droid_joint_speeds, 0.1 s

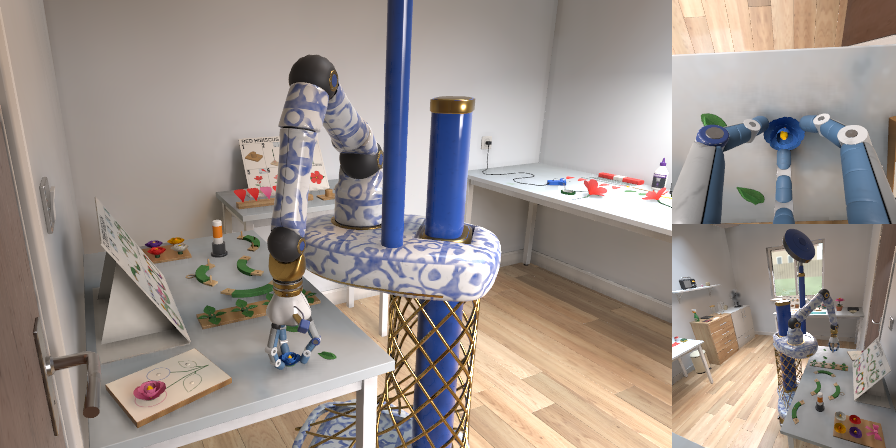R joints -86 48 -1 117 3 15 69, 97 393 18, 0 1 -100, 97 23 0, 41, tips 0 -28 147, 25 14 146, -25 14 147. Torso joints 593. Base. Camera -292 1222 595, 31 -90 -30, -95 -33 0

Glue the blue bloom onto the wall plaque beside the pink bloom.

[-0.01, -0.11, -0.01, 0.04, 0.00, 0.07, 0.00, 0.72, 0.000, 0.000, 0.000, 0.000, 0.000, 0.000, 0.000, 0.000, 0.000, 0.000, 0.000, 0.000, 0.00]
